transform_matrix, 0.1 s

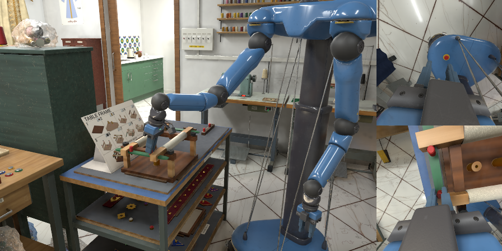R 711 -253 955, 13 -22 -97, -87 -50 0, 15. L 175 213 567, 0 0 -100, 0 -100 0, 38. Base. Camera 1281 782 1436, -57 -76 -30, -80 60 0
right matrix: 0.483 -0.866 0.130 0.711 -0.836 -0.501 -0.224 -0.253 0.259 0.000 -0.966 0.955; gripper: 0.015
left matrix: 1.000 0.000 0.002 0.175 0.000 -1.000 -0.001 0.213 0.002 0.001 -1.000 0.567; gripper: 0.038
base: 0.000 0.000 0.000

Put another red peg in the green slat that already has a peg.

right matrix: 0.483 -0.866 0.131 0.711 -0.836 -0.500 -0.226 -0.253 0.261 0.000 -0.965 0.953; gripper: 0.031
left matrix: 1.000 0.000 0.001 0.175 0.000 -1.000 -0.001 0.213 0.001 0.001 -1.000 0.567
